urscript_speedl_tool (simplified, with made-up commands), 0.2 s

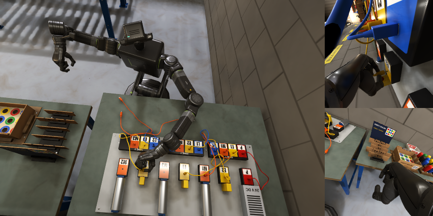R -496 757 655, 24 97 -9, -33 0 -94, 12, tips 18 27 106, 17 66 108, 7 43 74, -10 40 66, -21 39 59. L -36 858 84, -22 49 -84, 97 3 -23, 1, tips 17 -35 106, 18 -57 108, 7 -45 63, -10 -43 56, -22 -42 51. Base. Camera 1742, 7 88 47, 100 -8 0

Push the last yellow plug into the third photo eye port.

right: speedl(in_tool([0.000, 0.000, 0.000, 0.00, 0.00, 0.00]), a=5)
right: rq_move(221)
right: set_thumb([0.000, 0.000, 0.000])
right: set_index([0.000, 0.000, 0.000])
right: set_middle([0.000, 0.000, 0.000])
right: set_ring([0.000, 0.000, 0.000])
right: set_little([0.000, 0.000, 0.000])
left: speedl(in_tool([0.000, 0.000, 0.000, 0.00, 0.00, 0.00]), a=5)
left: rq_move(255)
left: set_thumb([0.007, -0.025, -0.018])
left: set_index([0.007, 0.022, -0.018])
left: set_middle([0.000, 0.000, 0.000])
left: set_ring([0.000, 0.000, 0.000])
left: set_little([0.000, 0.000, 0.000])
set_base([0.000, 0.000, 0.00])
